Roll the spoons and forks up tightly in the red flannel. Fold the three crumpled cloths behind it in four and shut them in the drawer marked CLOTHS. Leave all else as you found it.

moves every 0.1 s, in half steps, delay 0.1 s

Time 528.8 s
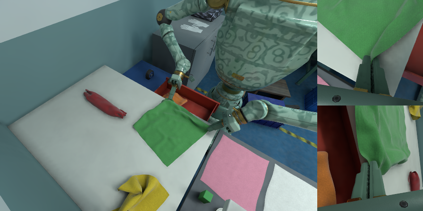C553 R522656379467549419471414459002e512588477 L566652330430571496530535589002e663585301

R478452494520490474500 L494464505494500492500
R476446496524494472500 L494458505495502491500
R476448496522500470500 L494456505497502490500
R479450496519504470500 L492456506500504490500
R479452496518506468500 L492454509503506490500e472448486
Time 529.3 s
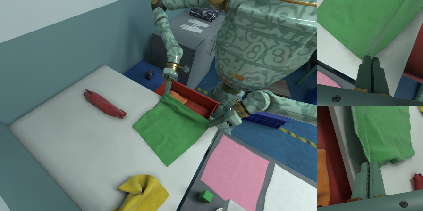C553 R517644378485568428456430443002e504571477 L564642331435576493533536587002e657577298

R482450496517508467500 L492452506504506489500
R480448498517508467500 L492448506506506488500
R480442498518504468500 L491442507506508488500
R482436499518502468500 L492436509507508487500
R484430502518496474500 L492432509507508487500
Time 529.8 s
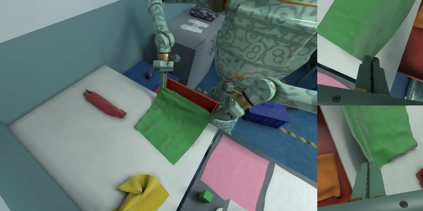C553 R511630376502581441436455437002e501561477 L562629333443582500541529586002e650562295

R485428504517492479500 L492428509506506488500
R486426505517490482500 L494428512506506488500
R488426507515490483500e492482486 L494428515506506488500
R488424507513490485500e491480482 L495428516506506488500
R488424507513490487500 L498426514506506488500
